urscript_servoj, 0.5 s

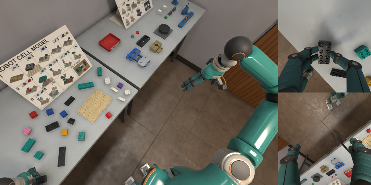R joints 104 102 -59 110 119 -112 -27, 334 -383 344, 1 0 -100, 40 92 0, 126, tips 0 -75 146, 12 74 147, -12 74 147. L joints 79 86 -82 96 -84 70 7, 454 426 37, 1 0 -100, 95 -32 0, 25, tips 0 20 144, 12 -22 146, -12 -22 146. Torso joints 474. Base. Camera 289 74 875, 28 -35 -89, -60 -79 12
servoj([1.8190, 1.7861, -1.0300, 1.9135, 2.0745, -1.9616, -0.4783]) # right
rq_move(0) # right
set_thumb([0.000, -0.075, 0.146]) # right
set_index([0.012, 0.074, 0.147]) # right
set_middle([-0.012, 0.074, 0.147]) # right
servoj([1.3723, 1.5054, -1.4325, 1.6688, -1.4584, 1.2284, 0.1299]) # left
rq_move(204) # left
set_thumb([0.000, 0.020, 0.144]) # left
set_index([0.012, -0.022, 0.146]) # left
set_middle([-0.012, -0.022, 0.146]) # left
set_torso([0.474])
set_base([0.000, 0.000, 0.0000])

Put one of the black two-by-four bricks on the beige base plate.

servoj([1.8168, 1.7854, -1.0316, 1.9133, 2.0736, -1.9600, -0.4792]) # right
servoj([1.4656, 1.4760, -1.4114, 1.7594, -1.4529, 1.3189, -0.2217]) # left
rq_move(234) # left
set_thumb([0.000, -0.010, 0.128]) # left
set_index([0.012, 0.004, 0.135]) # left
set_middle([-0.012, 0.004, 0.135]) # left
